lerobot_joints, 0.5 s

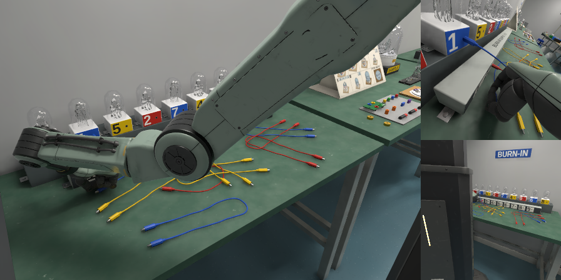R joints -8 35 52 -38 -98 130, 684 -62 6, 23 -12 -97, -48 -88 0, 0, tips 22 49 128, 26 60 130, 8 54 76, -14 51 68. Torso joints 680. Base. Camera 136 427 554, 34 -79 -51, -92 -39 0
{"j1.pos": -7.9, "j2.pos": 34.7, "j3.pos": 51.6, "j4.pos": -37.6, "j5.pos": -98.4, "j6.pos": 130.2, "grip.pos": 0, "thumb_x.pos": 21.9, "thumb_y.pos": 48.8, "thumb_z.pos": 127.6, "index_x.pos": 25.6, "index_y.pos": 60.4, "index_z.pos": 129.9, "middle_x.pos": 8.3, "middle_y.pos": 53.9, "middle_z.pos": 75.9, "ring_x.pos": -13.5, "ring_y.pos": 51.4, "ring_z.pos": 68.0, "t1.pos": 680.3, "forward.pos": 0.0, "left.pos": 0.0, "turn_left.pos": 0.0}

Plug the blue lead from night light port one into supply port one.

{"j1.pos": -7.3, "j2.pos": 23.6, "j3.pos": 76.6, "j4.pos": -40.2, "j5.pos": -97.2, "j6.pos": 109.5, "grip.pos": 0, "thumb_x.pos": 21.7, "thumb_y.pos": 44.9, "thumb_z.pos": 128.0, "index_x.pos": 24.7, "index_y.pos": 68.4, "index_z.pos": 130.9, "middle_x.pos": 8.3, "middle_y.pos": 52.3, "middle_z.pos": 84.8, "ring_x.pos": -13.5, "ring_y.pos": 48.0, "ring_z.pos": 79.0, "t1.pos": 680.3, "forward.pos": 0.0, "left.pos": 0.0, "turn_left.pos": 0.0}
